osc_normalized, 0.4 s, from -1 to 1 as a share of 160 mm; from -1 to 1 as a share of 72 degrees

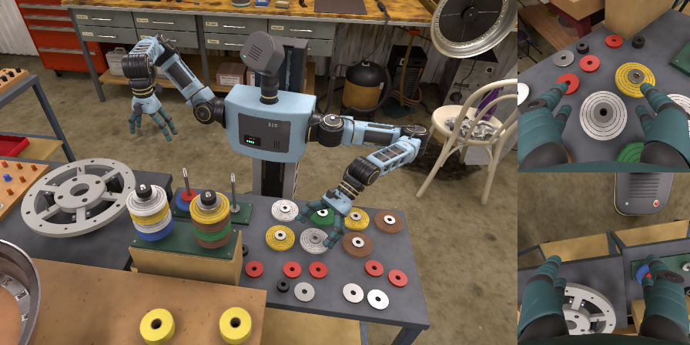R 329 -314 985, 0 0 -100, 0 100 0, 112, tips 19 -66 131, 19 66 131, -19 66 131, -19 -66 131. L 459 258 840, 62 -45 -64, -59 -81 0, 97, tips 19 57 131, 19 -57 131, -19 -57 131, -19 57 131. Base. Camera 1088 273 1610, -71 -21 -67, -29 96 1

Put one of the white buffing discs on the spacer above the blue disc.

[0.000, 0.000, 0.000, 0.000, 0.000, 0.000, -1.00, 0.000, 0.000, 0.000, 0.000, 0.000, 0.000, 0.000, 0.000, 0.000, 0.000, 0.000, 0.000, 0.002, -0.008, -0.029, 0.000, 0.000, 0.000, -0.75, 0.000, 0.000, 0.000, 0.000, 0.000, 0.000, 0.000, 0.000, 0.000, 0.000, 0.000, 0.000, 0.000, 0.000, 0.000]
